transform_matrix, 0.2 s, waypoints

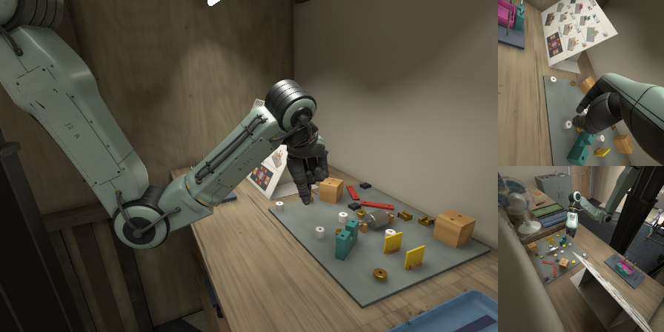R 554 88 960, 11 -6 -99, 44 90 0, 1, tips 20 42 149, 22 70 150, 8 53 90, -13 48 79. Base. Camera 383 -501 1277, 6 93 -37, 99 -9 -7
matrix: -0.893 0.436 0.114 0.554 0.432 0.900 -0.056 0.088 -0.127 -0.001 -0.992 0.960; gripper: 0.001; thumb: 0.020 0.042 0.149; index: 0.022 0.070 0.150; middle: 0.008 0.053 0.090; ring: -0.013 0.048 0.079
base: 0.000 0.000 0.000

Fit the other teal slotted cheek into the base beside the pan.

matrix: -0.858 0.503 0.108 0.574 0.499 0.864 -0.064 0.072 -0.126 -0.001 -0.992 0.967; gripper: 0.016; thumb: 0.020 0.030 0.149; index: 0.020 0.081 0.150; ring: -0.013 0.048 0.080
